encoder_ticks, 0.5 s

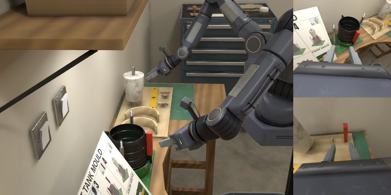R joints 44 46 16 108 -14 -29 150, 571 -385 895, 82 -5 -57, -6 -100 0, 38. L joints 58 24 11 93 46 58 62, 469 444 1049, 64 -51 -57, -63 -78 0, 40. Torso joints 572. Base. Camera 464 1363 1662, 6 -89 -45, -100 -5 -3
2544,2569,2235,3275,1892,1716,3757,38,2714,2316,2174,3106,2570,2711,2749,40,572,0,0,2048

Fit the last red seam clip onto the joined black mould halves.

2574,2635,2276,3177,1892,1763,3717,38,2714,2316,2174,3107,2570,2710,2747,40,573,0,0,2048
